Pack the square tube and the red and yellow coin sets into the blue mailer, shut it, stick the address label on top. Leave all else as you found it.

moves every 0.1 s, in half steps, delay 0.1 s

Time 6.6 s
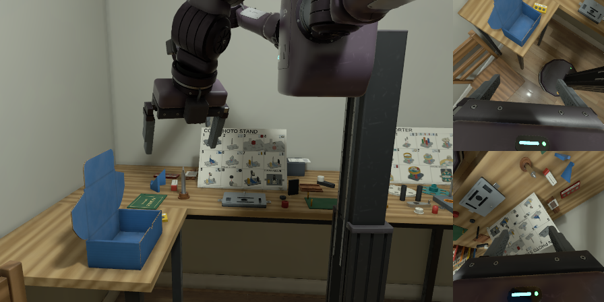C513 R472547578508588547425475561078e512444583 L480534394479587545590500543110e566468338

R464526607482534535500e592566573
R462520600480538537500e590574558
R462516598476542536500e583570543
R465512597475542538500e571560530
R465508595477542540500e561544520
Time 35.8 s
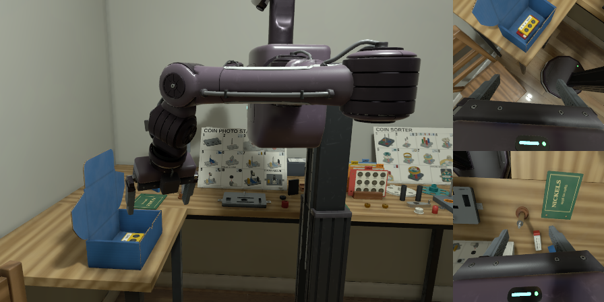C513 R449588585499600500400499494078e512499620 L464570413477587544588500547110e552504361

R472566598500496498500e488518499
R468572589500496498500e469516493
R467566575502496500500e465516490 Le494500499
R473550558502496502500
R487528530
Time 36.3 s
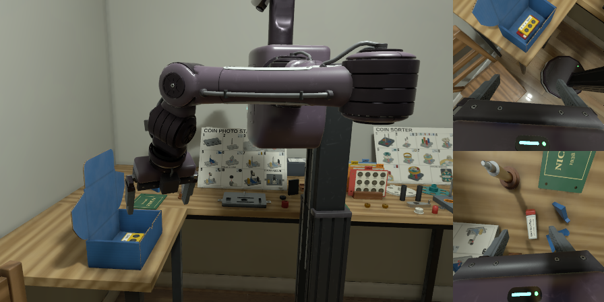C513 R442604608501600500400501490078e507502618 L464570413477587544588500547110e552505361

R494506507
hold
R500498498
hold
hold
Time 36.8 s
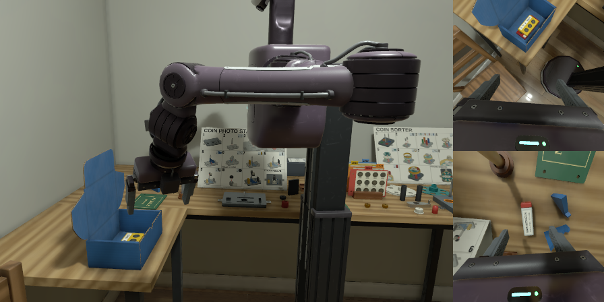C513 R440608612500600500401500489078e505503618 L464570413476587544588500547110e552504361

R501500496
hold
hold
hold
R502510498500500500472
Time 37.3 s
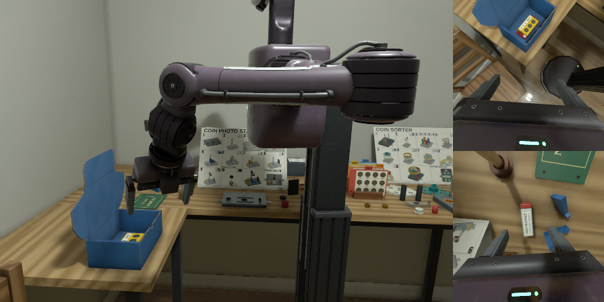C513 R440608612500600500401500489078e505503618 L464570413477587544588500547110e552504361

R502522498
R502528498
R502526498
R504528499
R502530498
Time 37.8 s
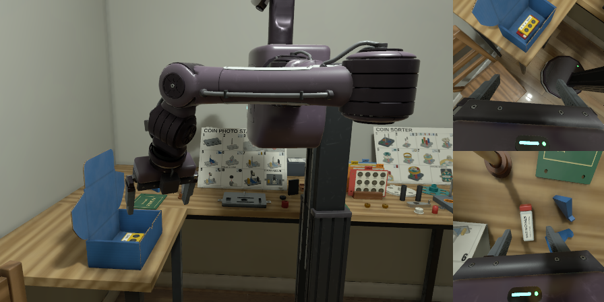C513 R440614612500600500401500489060e503505617 L464570413477587544588500547110e552504361

R502534498
R502536498
R502538498
R502534500
R502520500e493514494
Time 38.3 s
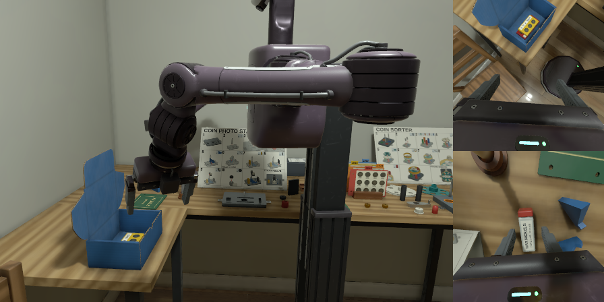C513 R440626611500600500401500489050e498509614 L464570413477587544588500547110e552504361

Re500508498
hold
hold
hold
hold
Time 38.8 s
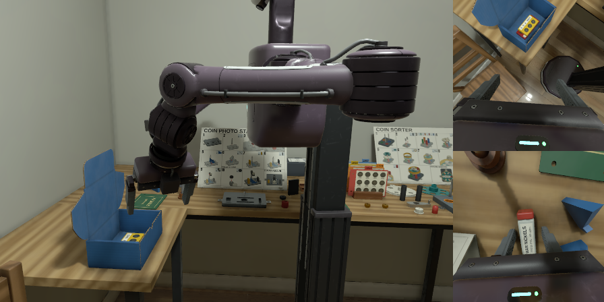C513 R440627612500600500401500489050e498510614 L464570413477587544588500547110e552504361

hold
hold
hold
R502498500500500500467
hold
R502498498
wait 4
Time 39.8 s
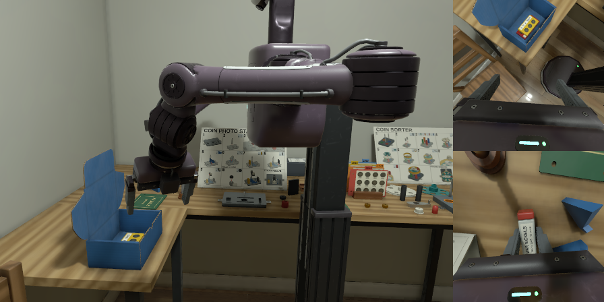C513 R440627611500600500401500489027e498510614 L464570413477587544588500547110e552504361

hold
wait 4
R502468500
R501438496500498500500
R500422484500488500500
R496416471500476500500
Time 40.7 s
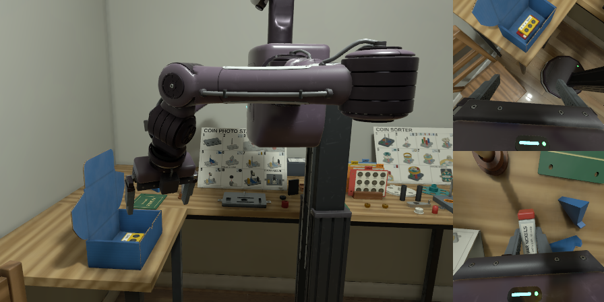C513 R440619611500600500401500487027e503506616 L464570413477587544588500547110e552504361

R491414455500460500500
R490418441498448498500
R491422428498442498500
R490424422500442500500
R496434417500442500500
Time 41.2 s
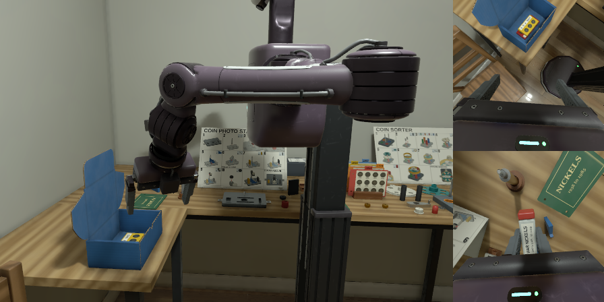C513 R438596595501600500416500445027e503501617 L464570413477587544588500547110e552504361

R500444416498444498500e465476482
R500452414498444498500e460474479
R501458410500442500500e457468474
R503464402498442500500e452456467
R504466398498442500500e446454457
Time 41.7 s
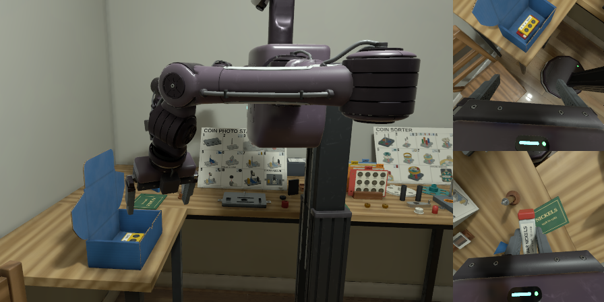C513 R437583571501600500458501409027e493493611 L464570413477587544588500547110e552504361

R506472399500442500500e445464453
R504476397498444500500e444472449
R503482394498444500500e441474440
R501490394498442500500
R499496391498442500500
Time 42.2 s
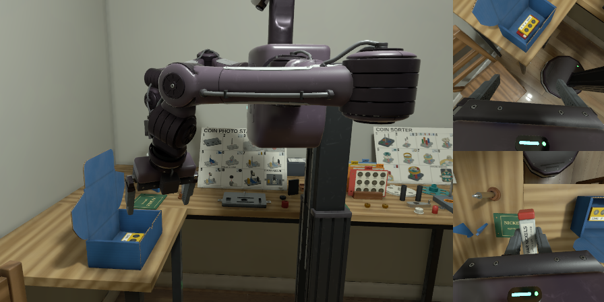C513 R437577542502600501513500401027e477484595 L464570413477587544588500547110e552505361

R497500391500442502500
R499506393500442502500
R496510395498442502500
R495516401498442500500e461498408
R492522406498444502500e468500405
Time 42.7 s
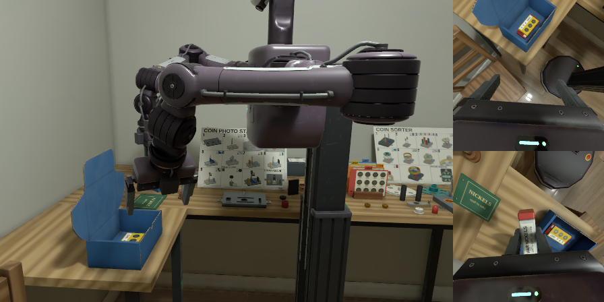C513 R436579511502600501565500424027e463483571 L464570412477587544588500547110e552505361

R490532404498446502500
R487540401498446502500
R482550404498444502500e482538394
R481558410498444502500
R482554422498452502500
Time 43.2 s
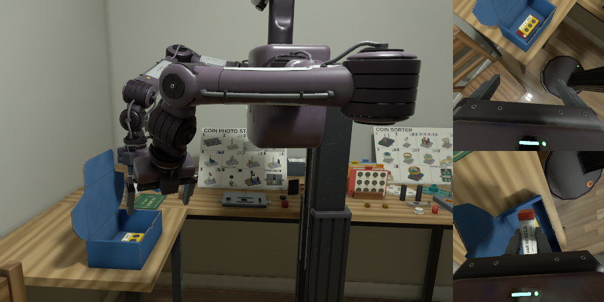C513 R432591483501600501595499469027e458490542 L464570412477587544588500547110e552505361

R485542439497462503500
R493522468499478504500
hold
hold
hold
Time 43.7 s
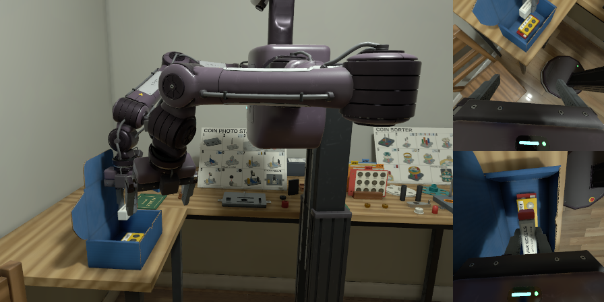C513 R429599472500600500600500493027e458494532 L464570412477587544588500547110e552505361

hold
hold
R503498503
R503498505
hold
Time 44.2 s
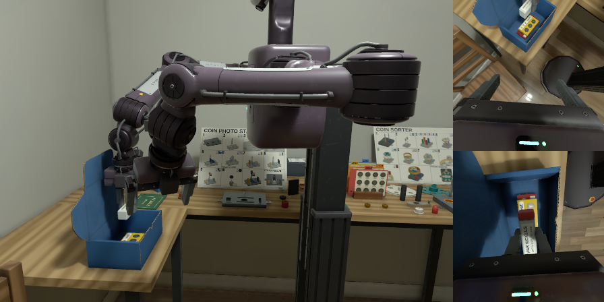C513 R429599472500600500600500492027e458494532 L464570412477586544588500547110e552505361

hold
hold
hold
R502522502
R502548502
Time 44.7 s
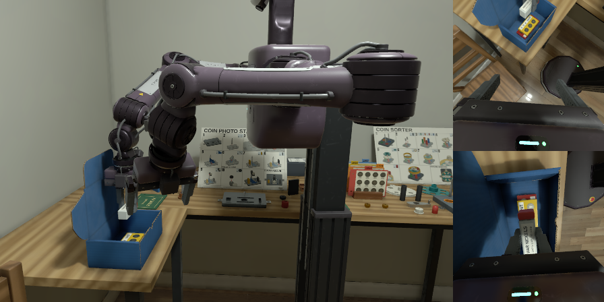C513 R429599472500600500600501492027e458494532 L464570412477587544588500547110e552505361

R503564503
R501566504
R502556502
R502544500e504550491
R503532503500500500500
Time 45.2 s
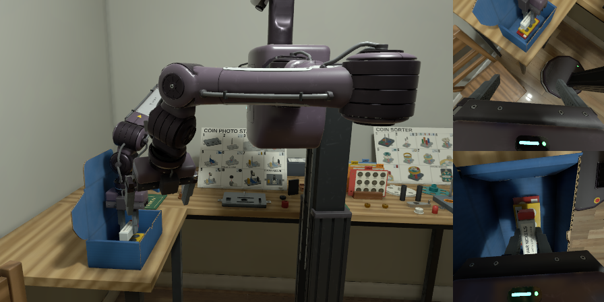C513 R429618472500600500600500492027e459508528 L464570412477587544588500547110e552504361

R503520505
R502508502
hold
R503498503
hold
R503500503500500500513
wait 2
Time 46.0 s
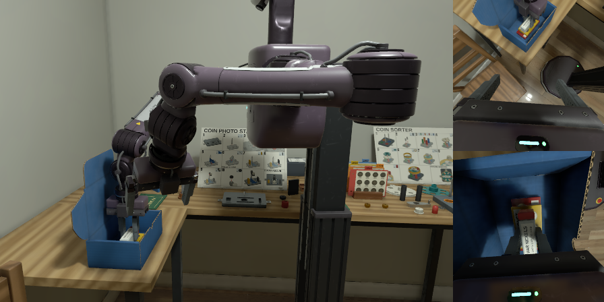C513 R429621472500600500600500492027e459511528 L464570412477587544588500547110e552504361

hold
R502498502
hold
hold
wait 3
R502466502 L482502506504506501460
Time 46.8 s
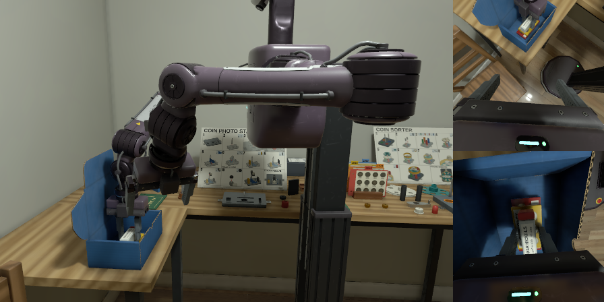C513 R429621473500600500600500492040e459511528 L464570412477587544588500547110e552504361

R503432503 L461508512508512502460
R501412506 L445512517512516503460
R504402509498500502500 L437514519514518503460
R507392516493500505500 L432514520516518503460
R509388526490500508500 L432514522515518505464
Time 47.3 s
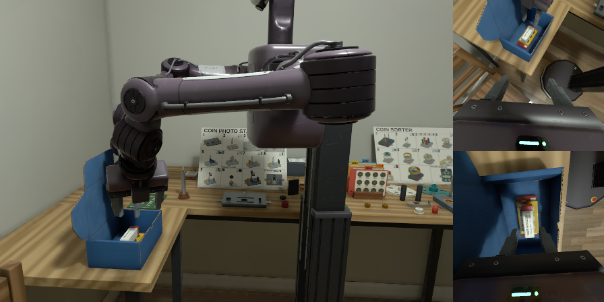C513 R429597474498600498600502492040e457495538 L448574416483580558594496533070e533504360

R509394545488500508500 L432514522515520505500
R509402561490500508500 L432514520516520503500
R503418579490500506500 L430514520513518505500
R497436589493498505500 L432514520513518505500
R482458590495498503500 L430514520516520503500e396504547
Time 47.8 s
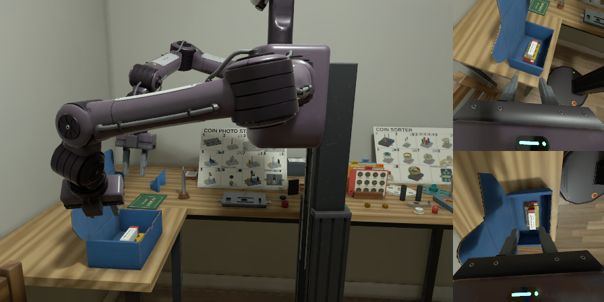C513 R430573489491599489599508492040e460482561 L430578421491571570599497516040e513506363

R465478585496500499500 L431516518516520503500
R446500578497500493500 L431514516513518505500
R438516570500500492500e502508511 L437516515514516503500
R446528550500500490500e490512488 L444512512512514503500
R459528530500500490500 L457508511509512504500
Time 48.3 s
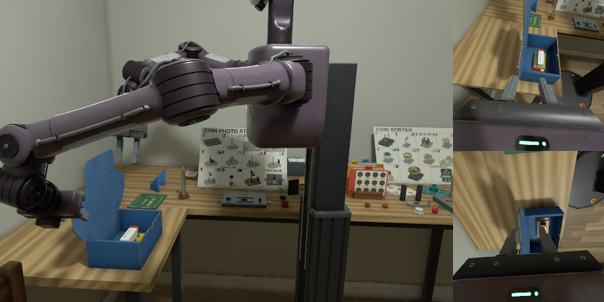C513 R416573511496599486600503493040e465481576 L410583426505559581600498495040e481508385

R481518514501500494500 L478500507505506503500
R499504504500500498500
hold
hold
R502498502
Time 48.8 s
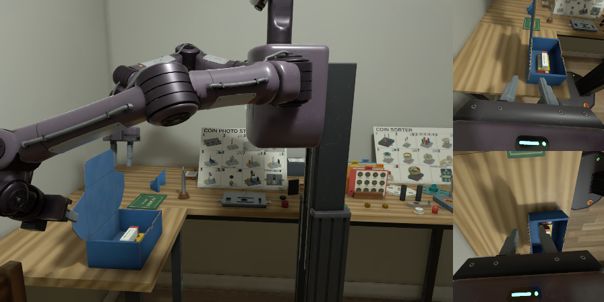C513 R413575513499599486600500493040e464483574 L407583426506557582600500492040e477509391

hold
L501500504
R502500502 L501500506
hold
hold
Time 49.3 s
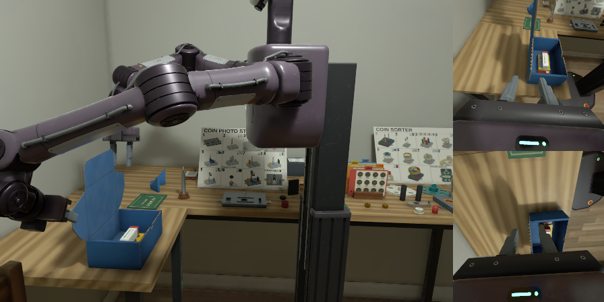C513 R413575513499599486600500493040e464483574 L406583427506557582600500493040e476509391

hold
R502514498 L507506514
R503528497 L511514525
R503532497 L510518529
R500532498 L506516530
R500532498 L506516530
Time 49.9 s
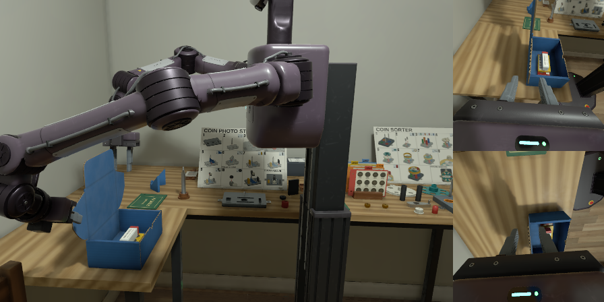C513 R413581512499599486600500493040e463486572 L407587431506557582600500493040e477512391

R502530498 L506514528
R504516499 L506510518
R504504501
hold
hold
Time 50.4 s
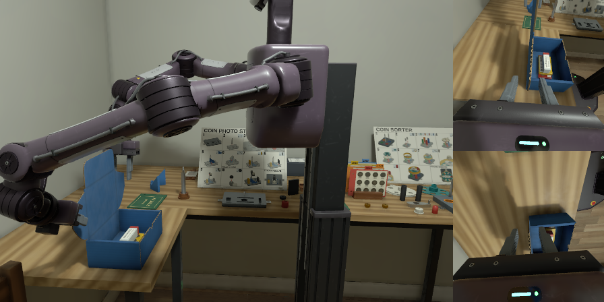C513 R413587511499599486600500493040e462489571 L407590436506557582600500493040e477514391

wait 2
R504498501 L506496501
R506496501
hold
L503496503
hold
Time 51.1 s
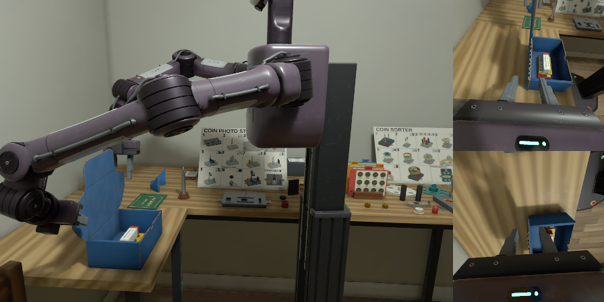C513 R413586511499599486600500493040e462489572 L408590436506557582600500493040e477514390

R502500500500498500460 L503498503500500500460
hold
hold
hold
hold
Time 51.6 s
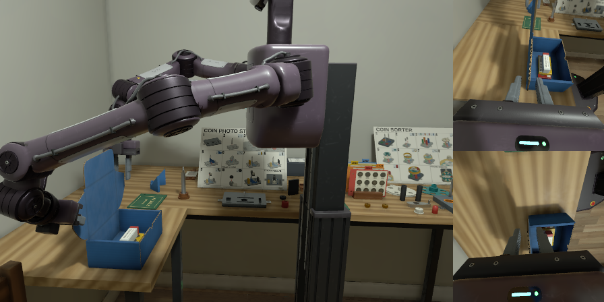C513 R413586511499599486600500494016e462489571 L408590436506557582600500493013e477514390

hold
hold
hold
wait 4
R510498502500514502500 L514500503500486500500
R516498500500530502500 L521502505500472502500
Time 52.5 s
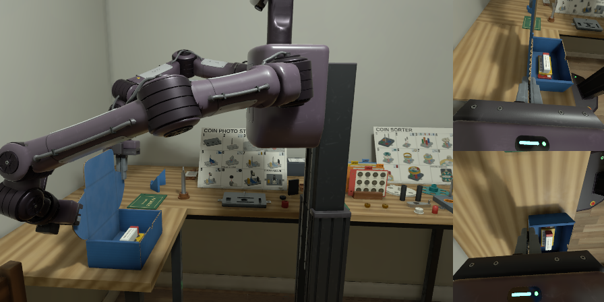C513 R413586511499599486600500492002e462489571 L408590436505557582600500494002e477514390

R523500497499540504500 L530502504502460502500
R526500493499548504500 L532502505502452502500
R529500490497558503500 L535502510503444503500
R530500486497566503500 L536504514503434503500e613508449
R529500482497570503500 L535504520503430503500
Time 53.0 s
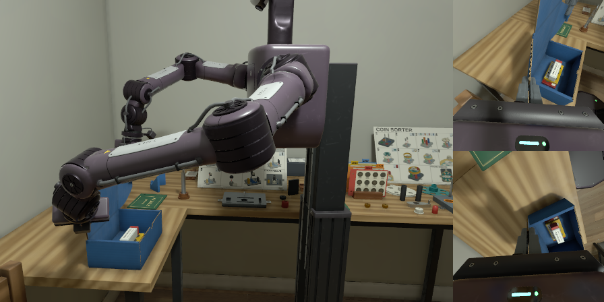C513 R421587509488599489582504443002e463492577 L416590437460556573589504546002e513523366

R527502477497574503500 L533504526503430503500
R524502475495574503500e488510473 L530502529505430503500
R520502474495572503500 L526502532507430504500
R516502473495568505500 L521502535507432506500
R512502472495564505500 L517502534507436506500
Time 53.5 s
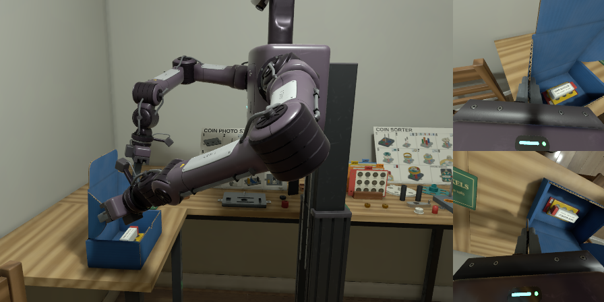C513 R426587501478598497526503403002e460496570 L422590444420551532538503592002e523527365

R509502475495556505500 L516502532507446506500e468582542
R511504480494546509500e490492461 L512504527508456510500e464584554
R514508485496536518500e494482464 L515510524509466516500
R521514490496524526500 L521514517507476524500
R524520495499514533500 L525520509505486532500
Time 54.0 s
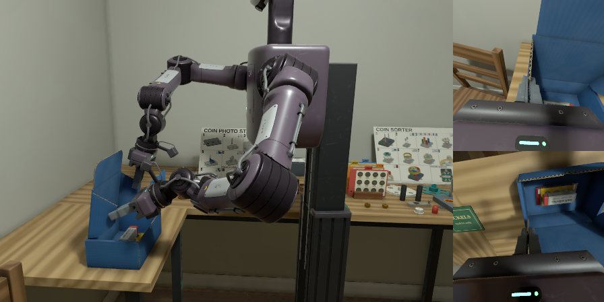C513 R429590496465594504486498401002e458495560 L426593449407538500499498600002e516550379

R525524497500506537500e493508458 L525526506504494536500
R524526501503500535500e494498443 L522526501502502537500
R522526503505494532500e495504439 L519524498499506533500e523530526
R518520504505494526500e497514450 L515520499498506526500e528526522
R513514505504496517500 L510514500498504518500e519520516
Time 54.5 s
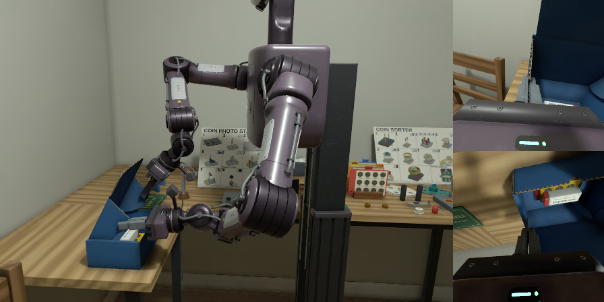C513 R435596495437577505487496401002e456497546 L431599449400506502501496600002e522560388

R507508504502498509500 L506508501498502508500e510510508
hold
R502500502500500500500 L503500503500500500500
hold
R502500502500500500540
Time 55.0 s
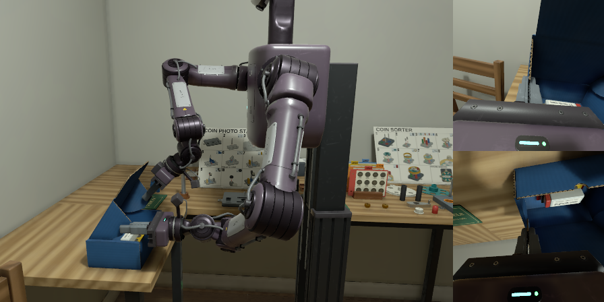C513 R435597496433574505489497401002e456499543 L431600448400501502502497600002e523561389

R502500502500500500540 L503500503
R502498502500500500540
R502498502500500500540
R502498500500500500531
hold
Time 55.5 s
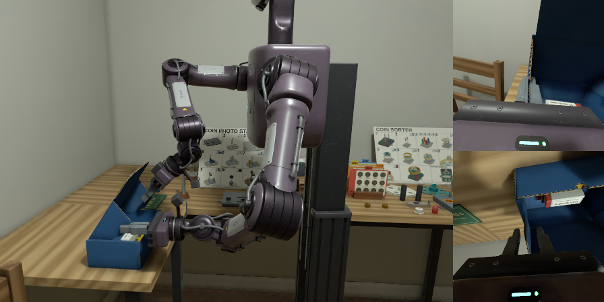C513 R435597496433574505489497401042e456499543 L431600448400501502502497600002e523561389

hold
hold
hold
R503498503
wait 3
R514482501e503478488
R534458501e507446475
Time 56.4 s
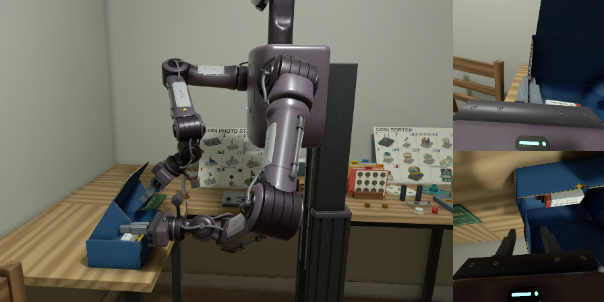C513 R436597496433574506489497401048e457497542 L431600448400501502502497600002e523561389

R549440500498500500500e517420461
R554428504e528400455
R550422513493516494500e539390472
R540424521483540486500e544390504
R531426527478554481500e548396535
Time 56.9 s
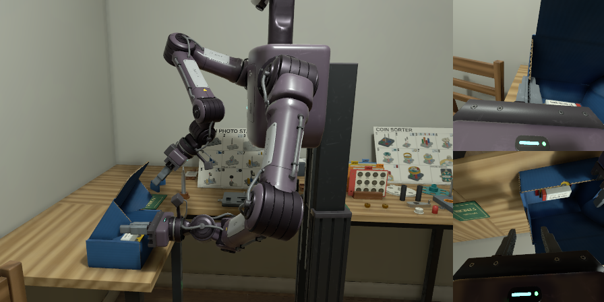C513 R447581496435575506485494401048e463476534 L431600448400501503503497600002e523561389

R527426528474558478500e549406558
R520430523474558478500e549424566
R509436514474558478500e540448568
R494448501476556480500e517480561
R476460489476552480500e500502545
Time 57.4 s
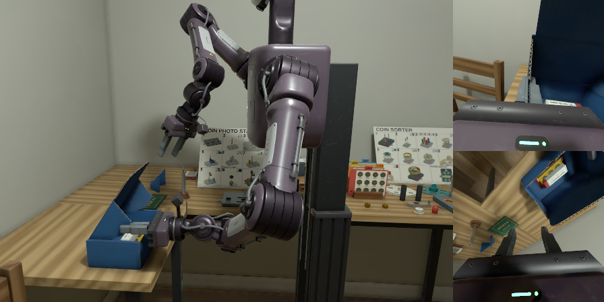C513 R452560502459590516430481431048e476453551 L431600449400501502502497600002e523562389

R453476471478550481500
R432490456477552483500
R420498446475554482500
R416498443473556482500
R428504445477550483500
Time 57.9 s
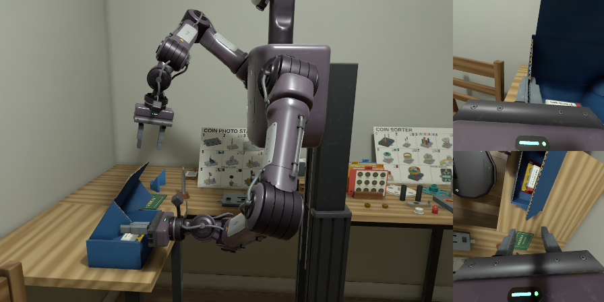C513 R435556491483598509403486479048e469461550 L431600449400501502502497600002e523561389

R449512450482538488500
R473524453489524494500
R495534458
R508540463
R512542466
